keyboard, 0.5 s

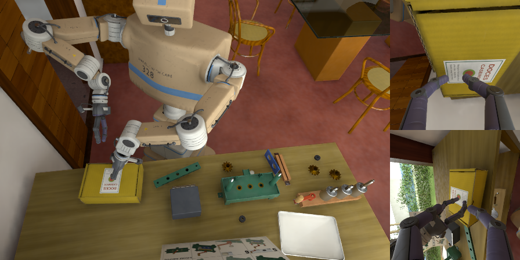R -346 848 521, 3 62 -79, -3 79 62, 50, tips 0 -33 146, 0 33 147. L -302 948 429, -42 91 -3, 3 -2 -100, 26, tips 0 23 146, 0 -20 147. Base. Camera 1047, 4 82 56, 100 -5 0

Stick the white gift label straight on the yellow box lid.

L> d28 r76 w1 z24 thumb 0 1 1 index 0 -3 0
